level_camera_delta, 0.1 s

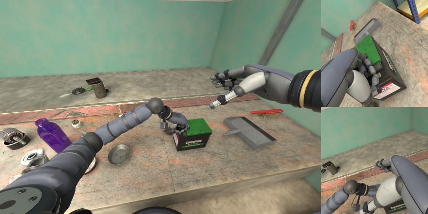R 143 140 259, -75 57 35, 34 -13 93, 96, tips 15 -12 123, 21 106 124, 4 106 125, -13 107 122, -28 104 102. L 106 470 392, 12 99 2, -98 12 -15, 0, tips 18 -36 106, 19 -56 107, 6 -44 70, -9 -40 64, -21 -41 57. Camera 939, 0 61 80, 100 0 0

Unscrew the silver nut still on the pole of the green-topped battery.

R500500500 L500501499500500500503t499502500i501496500m500500500r500501500l500500500
